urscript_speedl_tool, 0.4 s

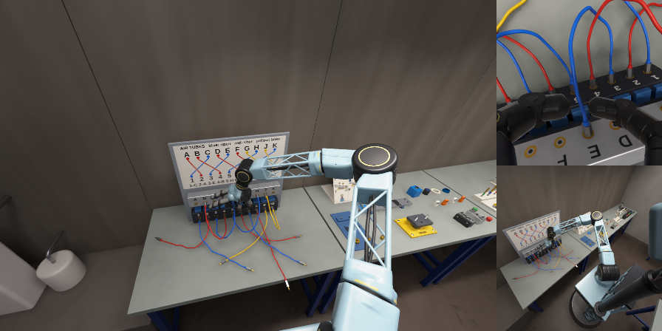R -70 776 705, -22 97 12, -97 -23 3, 19, tips 0 -22 158, 30 125 157, 0 20 160, -30 125 157. Base. Head -9 36. Camera 1004, 0 58 81, 100 0 0

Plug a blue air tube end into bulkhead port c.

speedl(in_tool([0.132, -0.068, -0.025, 0.22, -0.16, 1.10]), a=5)
rq_move(224)
set_thumb([0.000, 0.000, 0.000])
set_index([0.000, 0.000, 0.000])
set_middle([0.000, 0.000, 0.000])
set_ring([0.000, 0.000, 0.000])
set_base([0.000, 0.000, 0.000])
set_head([0.00, 0.00])
